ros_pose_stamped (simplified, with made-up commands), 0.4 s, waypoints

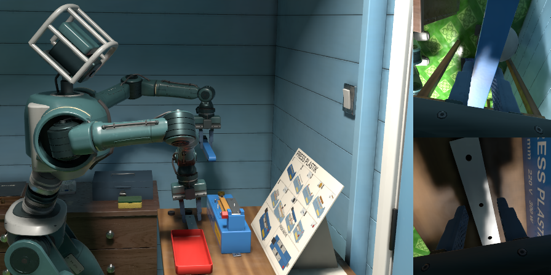R 417 -22 829, 10 -1 -100, 100 0 10, 40. L 519 406 972, 0 -1 -100, 100 -1 0, 25. Base. Camera 230 -1763 1477, 13 97 -21, 99 -13 2
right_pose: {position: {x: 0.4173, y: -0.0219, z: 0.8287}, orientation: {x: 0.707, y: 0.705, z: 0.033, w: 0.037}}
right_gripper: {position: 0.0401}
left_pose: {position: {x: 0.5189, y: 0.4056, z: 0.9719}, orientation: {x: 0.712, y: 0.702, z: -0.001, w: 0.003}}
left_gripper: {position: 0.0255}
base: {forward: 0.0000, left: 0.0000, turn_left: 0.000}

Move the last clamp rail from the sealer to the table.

right_pose: {position: {x: 0.4318, y: -0.0260, z: 0.9101}, orientation: {x: 0.707, y: 0.705, z: 0.033, w: 0.038}}
right_gripper: {position: 0.0342}
left_pose: {position: {x: 0.5194, y: 0.4053, z: 0.9732}, orientation: {x: 0.712, y: 0.702, z: -0.004, w: 0.002}}
left_gripper: {position: 0.0001}
base: {forward: 0.0004, left: 0.0001, turn_left: 0.000}
